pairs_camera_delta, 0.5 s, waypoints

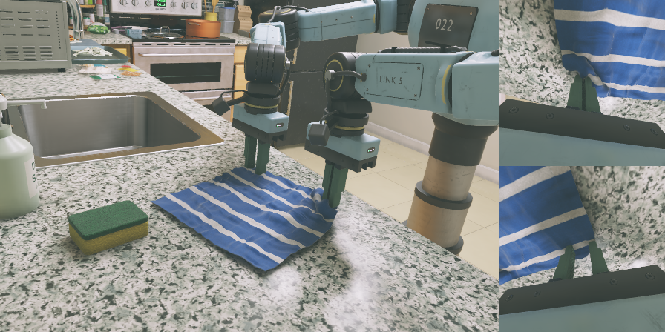R 12 3 835, -8 92 39, -63 -35 70, 24. L 140 55 704, -8 92 38, -63 -35 70, 3. Camera 1255, 8 -92 -39

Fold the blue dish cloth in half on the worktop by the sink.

R: position x=+3 y=+4 z=-1 grip=-8 | L: position x=+0 y=+0 z=+0 rotation rx=+0.0 ry=+0.0 rz=+0.0 grip=+3
